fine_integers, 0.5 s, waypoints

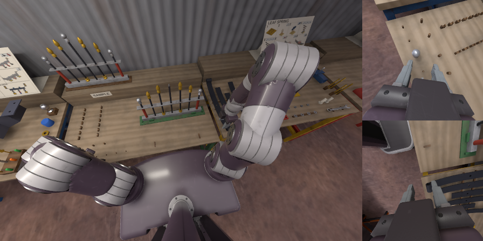R 288 -321 275, -1 0 -100, 100 -2 -1, 46. L 309 560 94, 36 53 -77, 83 -55 1, 51. Base. Camera 5 -12 910, 48 -9 -87, -19 -98 0
28836,-32075,27537,-22356,-21979,76,4587,30941,55996,9407,-23701,-12808,-8678,5117,0,0,0

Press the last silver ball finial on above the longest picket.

28855,-32128,27528,-22374,-22025,57,4587,29770,59276,8055,-23171,-13200,-8362,5017,-18,8,2
